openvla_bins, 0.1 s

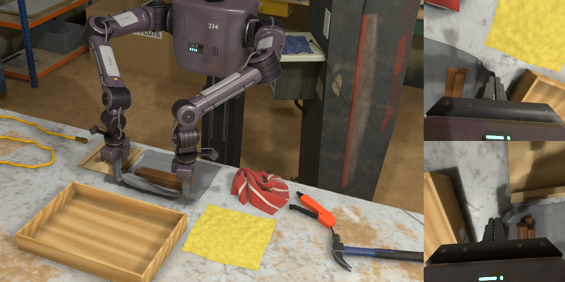R -325 110 1801, -4 85 52, 41 -47 78, 2. L -85 163 1710, -3 85 52, -10 52 -85, 2. Base. Camera 1114, 3 -85 -53

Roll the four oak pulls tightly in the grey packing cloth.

130 123 129 128 129 129 7 131 122 129 129 130 129 9 128 128 128
